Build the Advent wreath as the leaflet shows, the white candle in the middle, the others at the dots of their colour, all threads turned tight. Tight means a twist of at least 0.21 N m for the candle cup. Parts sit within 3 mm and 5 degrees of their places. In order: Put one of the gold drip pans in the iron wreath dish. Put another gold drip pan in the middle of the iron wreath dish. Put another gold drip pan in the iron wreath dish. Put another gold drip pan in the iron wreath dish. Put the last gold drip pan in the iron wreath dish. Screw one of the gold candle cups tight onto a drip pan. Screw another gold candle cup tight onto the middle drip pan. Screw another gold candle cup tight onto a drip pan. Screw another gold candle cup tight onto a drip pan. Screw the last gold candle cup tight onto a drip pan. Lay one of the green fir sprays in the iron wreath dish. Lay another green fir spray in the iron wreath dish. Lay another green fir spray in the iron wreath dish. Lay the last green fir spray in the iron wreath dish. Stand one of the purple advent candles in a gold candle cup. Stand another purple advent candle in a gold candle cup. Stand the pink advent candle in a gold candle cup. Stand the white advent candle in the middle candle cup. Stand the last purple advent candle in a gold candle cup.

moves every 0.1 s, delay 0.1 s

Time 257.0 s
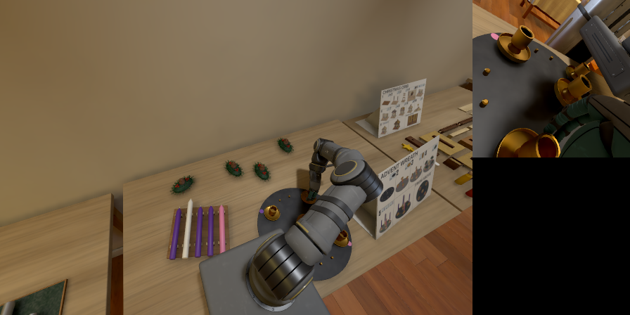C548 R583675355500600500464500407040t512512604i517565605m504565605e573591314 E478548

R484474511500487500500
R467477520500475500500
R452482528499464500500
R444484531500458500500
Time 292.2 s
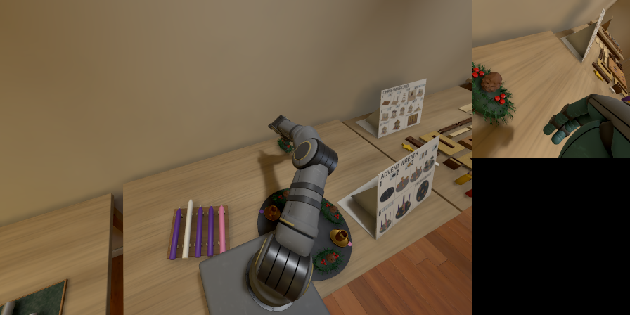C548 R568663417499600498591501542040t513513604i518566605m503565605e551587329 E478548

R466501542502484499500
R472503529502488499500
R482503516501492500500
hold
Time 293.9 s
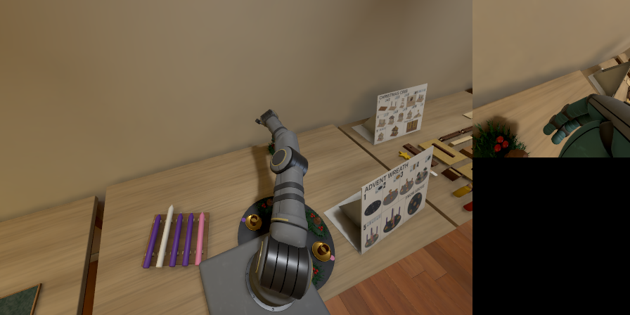C548 R555664432500600500581500559040t513513604i518566605m503565605e537602336 E478548

hold
hold
hold
hold
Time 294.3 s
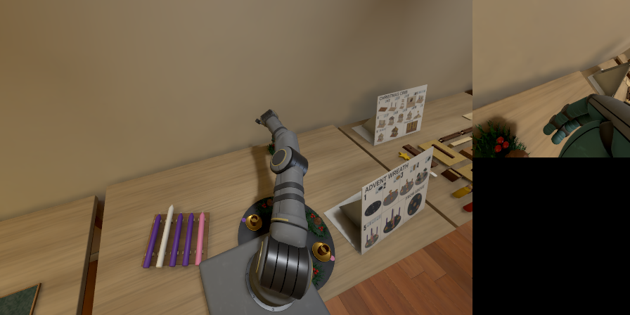C548 R556664432500600500581500559040t513513604i518566605m503565605e539602337 E478548

hold
R500509500
R501519500
R501528499
R501530499t500503500i500497500m500498500
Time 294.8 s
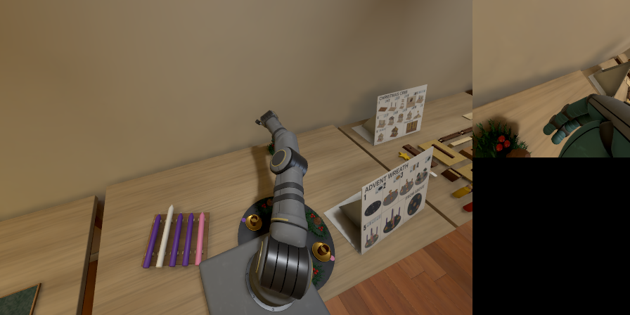C548 R556666432500600500581500559040t513513604i518566605m503565605e539604337 E478548

R501529499t500509500i500491500m500492500
R501525500t500512500i500488500m500488500
R500517500t500506500i500493500m500494500
R500509500t500505499i500497499m500499500
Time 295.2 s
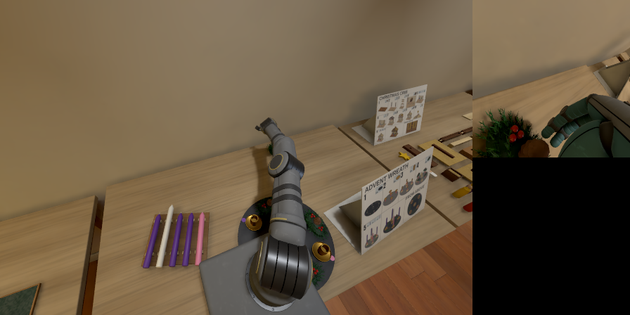C548 R557675432500600500581500559026t513520604i518559606m503559605e538609338 E478548

Rt501512497i499493498m500498499
R500501500500501500500t502519494i499488496m501495498
hold
Rt502518494i499486495m500495498
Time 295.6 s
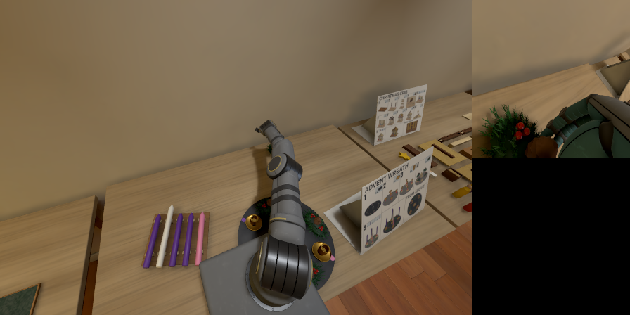C548 R557677432500600500581500559019t513524604i518557605m503555605e538611338 E478548

hold
Ri499486496
R500495499
R499485498
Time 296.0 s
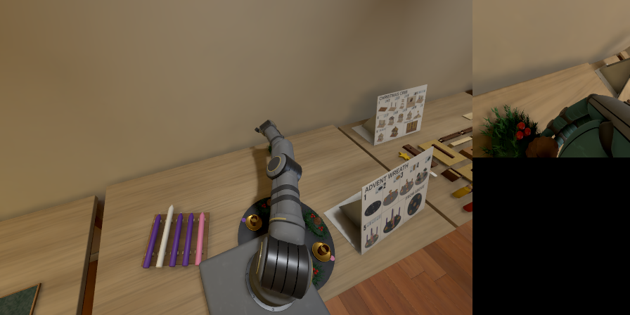C548 R556677432500600500581500558018t512524604i517556605m503555604e537611338 E478548

R495475493
R487467484500501500500
R477463471500502500500
R469461457500503500500
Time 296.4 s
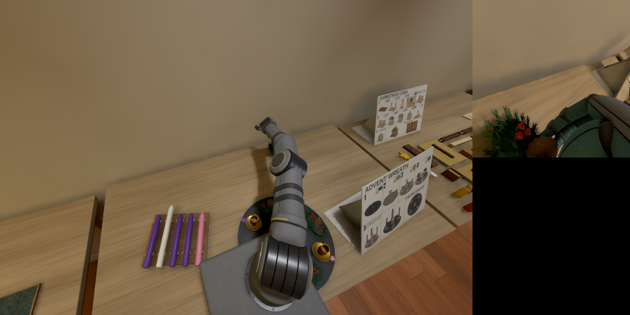C548 R555671430500600500581500558018t512525604i517556605m503555604e540603337 E478548

R462462446500504500500
R458464438499504500500
R456469434499504500500
R456475431
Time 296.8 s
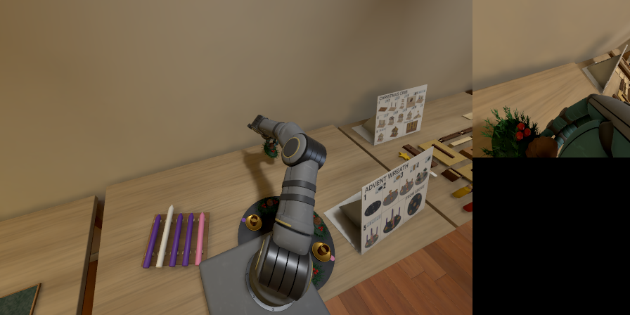C548 R544660416500600501583499555018t512525604i517556605m503555604e543581329 E478548

R458482432
R463489435
R470495444
R477500455499499500500
